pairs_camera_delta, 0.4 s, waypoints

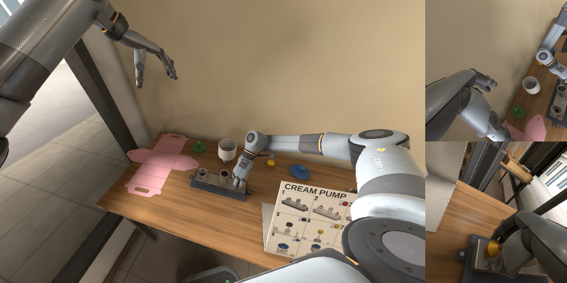R 139 197 678, 1 73 69, -61 55 -57, 32, tips 15 22 123, 26 69 124, 6 71 124, -13 42 57. L -180 -202 460, 1 73 69, -75 46 -48, 96, tips 17 13 122, 29 -106 123, 6 -107 125, -18 -107 121. Base. Camera 1504, 0 -73 -69

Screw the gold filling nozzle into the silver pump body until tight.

R: position x=+1 y=+1 z=-1 rotation rx=+0.4 ry=+17.1 rz=+16.8 grip=-15 thumb thumb_x=+4 thumb_y=+24 thumb_z=-6 index index_x=-1 index_y=-8 index_z=-2 middle middle_x=+0 middle_y=-11 middle_z=-4 ring ring_x=+0 ring_y=+1 ring_z=-1 | L: position x=+0 y=+0 z=+0 | base forward=+0 left=+0 turn_left=+0.0
